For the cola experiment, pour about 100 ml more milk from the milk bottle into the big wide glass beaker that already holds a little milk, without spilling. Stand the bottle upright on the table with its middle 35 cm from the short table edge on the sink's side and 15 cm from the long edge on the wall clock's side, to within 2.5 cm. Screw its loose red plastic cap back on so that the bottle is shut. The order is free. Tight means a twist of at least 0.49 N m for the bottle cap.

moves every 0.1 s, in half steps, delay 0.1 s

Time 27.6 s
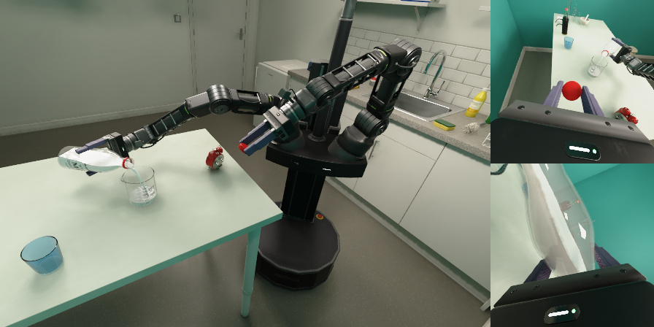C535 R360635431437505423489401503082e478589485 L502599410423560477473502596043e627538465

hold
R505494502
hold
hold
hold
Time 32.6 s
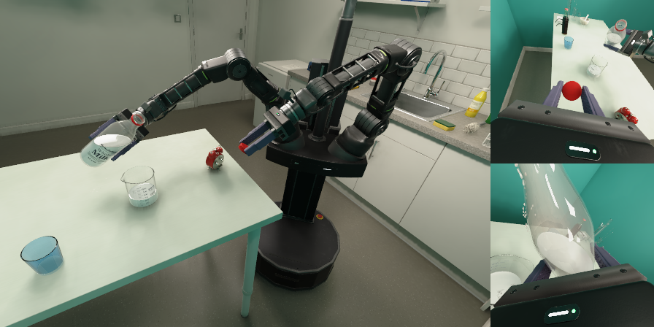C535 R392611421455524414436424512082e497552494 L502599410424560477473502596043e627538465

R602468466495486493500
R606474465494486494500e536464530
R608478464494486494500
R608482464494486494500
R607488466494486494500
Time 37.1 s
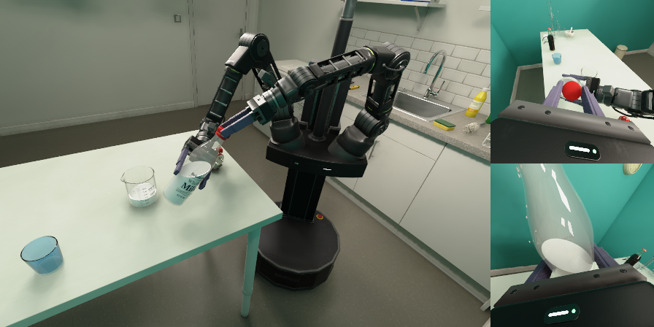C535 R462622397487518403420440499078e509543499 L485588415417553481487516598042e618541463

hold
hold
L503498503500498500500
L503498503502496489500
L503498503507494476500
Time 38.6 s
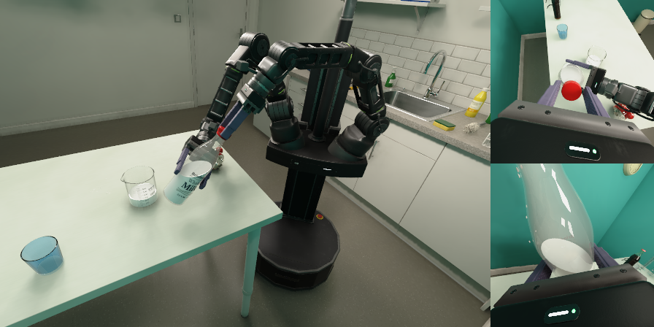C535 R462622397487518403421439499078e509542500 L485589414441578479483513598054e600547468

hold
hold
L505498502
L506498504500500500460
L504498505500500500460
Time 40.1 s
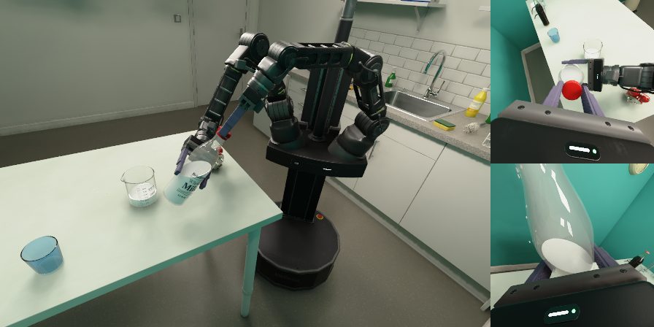C535 R462622397492522403422438492078e509542500 L486590415442578478521540589042e601547467

R506496504510488503500 L503498501440582481500
R506496504510488503500 L501498502440582479500
R506496504508490504500 L503498501438582480500
R505496502508490504500 L501498502438580482500
R508498504508488504500 L501498502438582482500
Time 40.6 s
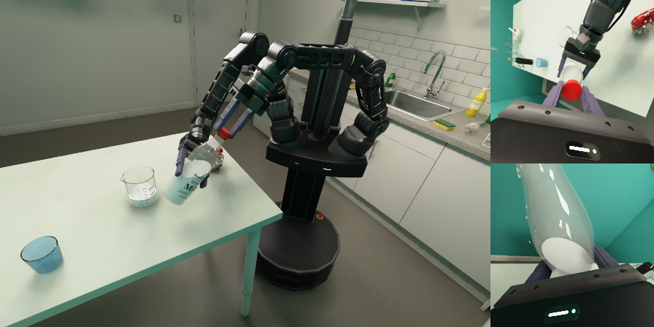C535 R463623398501530405425437479078e509542501 L486590415442579478577561516042e602548463

R508496504508488504500 L501496502438582482500
R508496504508488504500 L501496502441582483500
R507496502508488504500 L499496503441582483500
R507498502508488504500 L499496503441584483500
R507498502508488504500 L498496505440584481500
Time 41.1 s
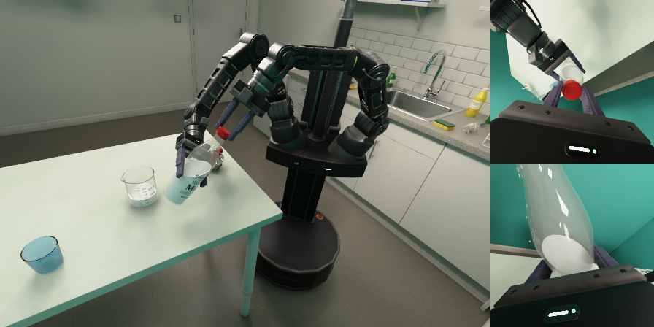C535 R464623398511538408430438466078e508543499 L486590414443579477565527429042e604549460

R508496504508488504500 L498496505441584483500
R507496502508488506500 L498496507443584482500
R507496502506488506500 L500496506442584480500e507512476
R507496502506488506500 L501498508442584480500
R504498501506490506500 L500500506442584480500
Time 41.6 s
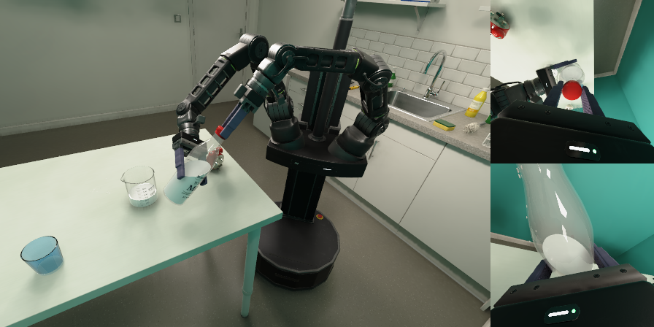C535 R464624399520546413435440453078e508544497 L486590414442578477495468405042e605551455

R506496500506490506500 L501500508441584478500
R505496502507488508500e503506480 L503500508441582478500
R505496502506488506500 L503500508441582478500
R504496501508490506500 L504500505443582476500
R503496501508490506500 L502500506441582476500
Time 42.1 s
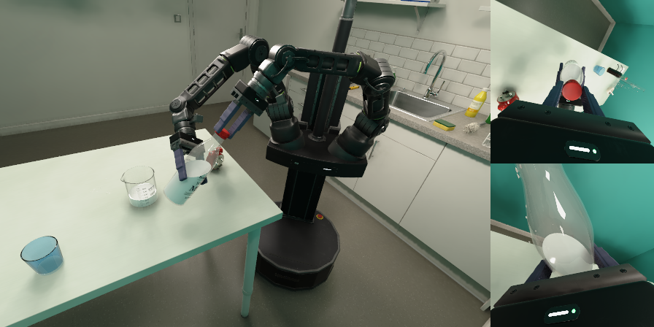C535 R465625399527553420443441442078e508545493 L485590414441578477430437466042e606553452

R503496503508490506500 L504500505441582478500
R503496503508490504500 L504500505441582478500
R503494503510490503500 L503500503441580478500
R501494504507492502500 L503500503452566483500
R501494504506494500500 L504500505466548487500
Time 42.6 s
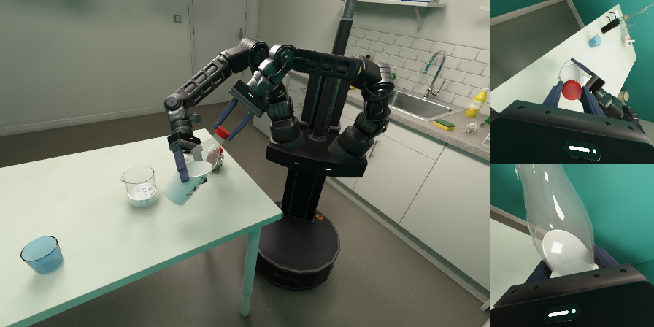C535 R466625399532559426452443433078e508547490 L485590414441578478426459553042e606555449

R504494505506494500500 L504500505478528493500
L503498503490514497500
R503494501
L503498503
R503494503503496501504 L503498503496504501524
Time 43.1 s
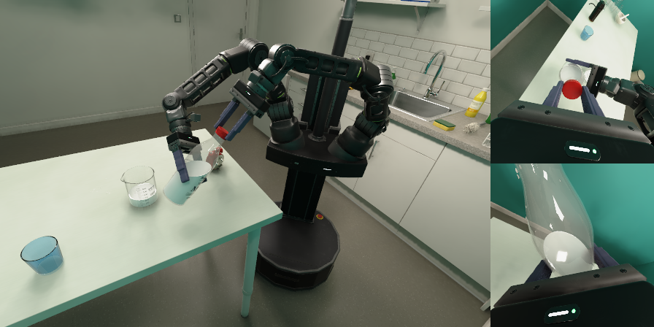C535 R465625399533560428453444432079e508547489 L485590414442578479434469568042e606556449

hold
hold
R503496503 L503498503
hold
hold
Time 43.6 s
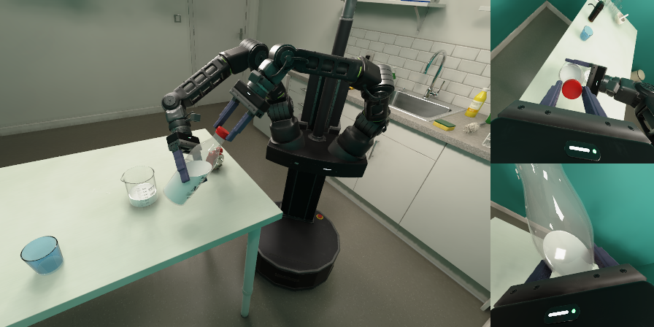C535 R466625400535561429454446430079e508548488 L485590415441578478435470570057e606555449

L505498502500500500500
hold
R503492503501502502504 L505494502
L515480507505494502500
R503494501 L529464511510486503500
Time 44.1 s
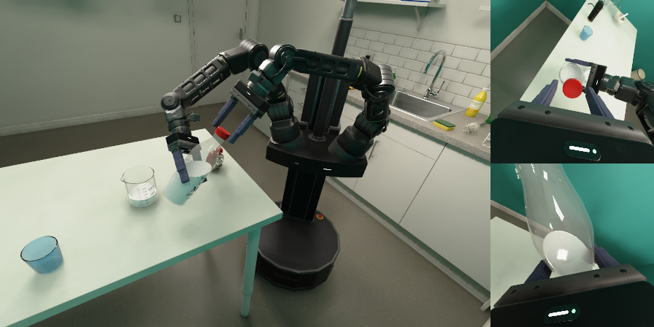C535 R466625400534562429453446430080e508547489 L486590415441578479434470569066e607554449

L542454506512480504500
R501494504498500501500 L551458501515478505500
R499494503497504499500 L555476481515474507500
R498496501499510496500 L555496464515472507500
R495500498497516492500 L555510451515470505500
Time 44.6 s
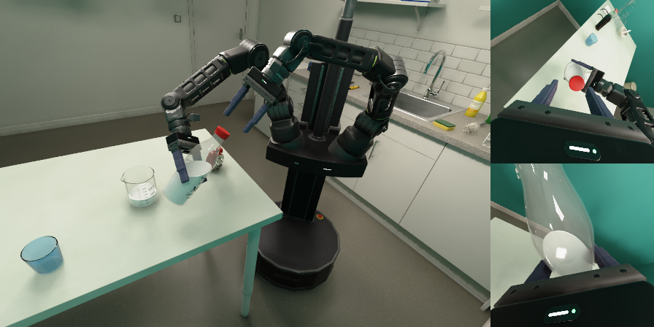C535 R465625399533561428451446432080e508547489 L497581413441577476424458549066e618548450

R490502497496520489500 L556512448512470504500
R487502498495524485500 L554514449512472504500
R484502497495528485500 L554514449511472507500
R486504496497530484500 L550512455510474505500
R487502498497530484500 L542510462510478503500
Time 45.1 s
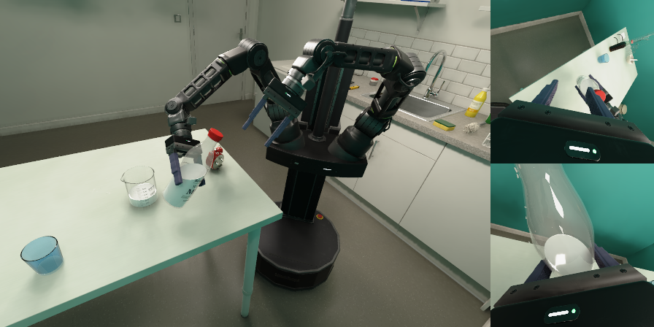C535 R461628398524554419430452447080e507547491 L512585398445577469417449522066e628546450

R484504497495530485500 L532508472507482502500
R484504497494530483500 L525504481503488503500
R484504497496528482500 L514500491501494502500
R486502496497528484500
R487504498497530484500
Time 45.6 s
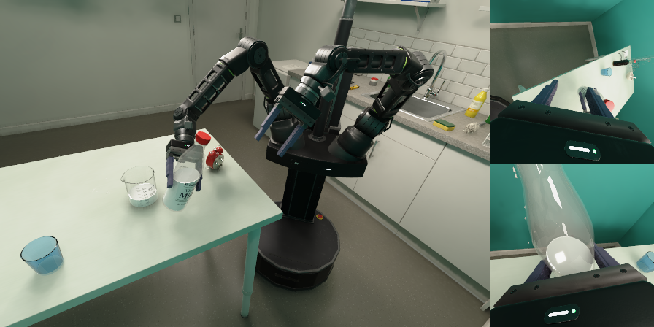C535 R456630396509548413411464471080e507546492 L518587392447578466416446509066e631545450

R485504499494530483500
R485504499494528483500
R485506499496528482500
R485504499497530484500
R485504499497530484500
